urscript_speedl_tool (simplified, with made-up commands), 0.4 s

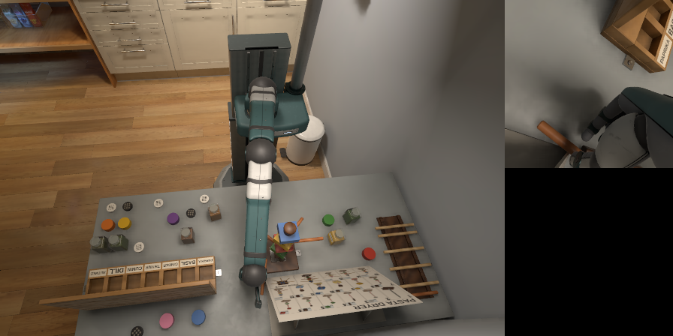R 64 1080 164, 60 80 4, -78 57 26, 8, tips 15 31 124, 15 64 125, 6 44 74. Base. Camera 1115, 3 86 51, 100 -3 0

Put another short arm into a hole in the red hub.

speedl(in_tool([-0.001, 0.000, 0.025, 0.00, -0.03, -0.03]), a=5)
rq_move(232)
set_thumb([0.000, 0.000, 0.000])
set_index([0.000, 0.000, 0.000])
set_middle([0.000, 0.000, 0.000])
set_base([0.000, 0.000, 0.000])
